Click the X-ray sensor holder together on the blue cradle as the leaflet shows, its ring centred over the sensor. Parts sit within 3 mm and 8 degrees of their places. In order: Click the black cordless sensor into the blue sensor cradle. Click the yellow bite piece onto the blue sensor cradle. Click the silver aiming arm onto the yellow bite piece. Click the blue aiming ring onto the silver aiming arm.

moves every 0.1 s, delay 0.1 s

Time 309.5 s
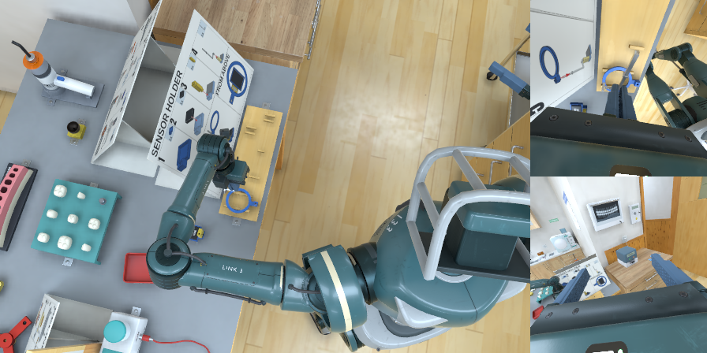C574 R616717379428506569569499572110e694778349 L475830334518597486594479474003e450753272

L475492469527496494500
L476492467527496497500
L477491464527495499500e542524417
L481491460527494500500
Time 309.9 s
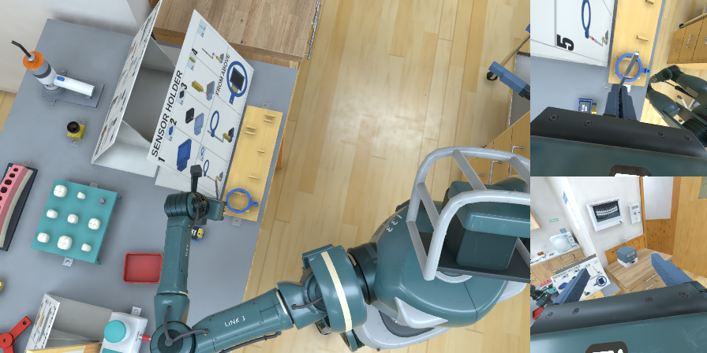C574 R616717378428506569569499572110e694778349 L465826321527592527594482470003e457760233

L485491458527494501500
L489496461522495503500
L494503468517496503500
L497509481512497502500
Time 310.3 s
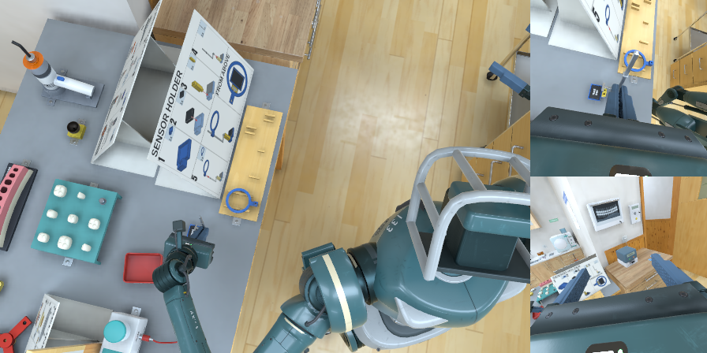C574 R616717378428506569569499572110e694778349 L459823306522577559596493473003e481771204

L498512491508497501500e516505492
L499508497
L500503499
hold
